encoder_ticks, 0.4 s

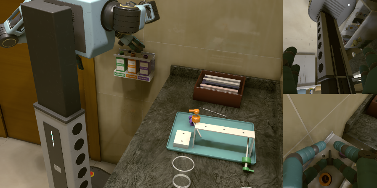R joints 82 -13 -115 72 -131 96 40, 510 32 975, 62 -44 -65, -58 -81 -1, 12, tips 18 -14 131, 19 14 131, -19 13 131, -19 -13 130. L joints -41 40 9 137 -112 105 -31, 156 229 924, -41 -39 -82, 54 -83 13, 112, tips 19 66 131, 19 -66 131, -19 -66 131, -19 66 131. Torso joints 803. Base. Camera -816 -959 1644, 69 51 -51, 60 -80 1
2981,1896,739,2863,557,3138,2501,12,18,-14,131,19,14,131,-19,13,131,-19,-13,130,1587,2499,2155,3609,776,3248,1691,112,19,66,131,19,-66,131,-19,-66,131,-19,66,131,803,0,0,2048

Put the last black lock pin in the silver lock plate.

2964,1984,830,2955,535,3134,2785,12,18,-14,131,19,14,131,-19,-11,119,-19,10,119,1587,2499,2155,3609,776,3248,1690,112,19,66,131,19,-66,131,-19,-66,131,-19,66,131,803,0,0,2048
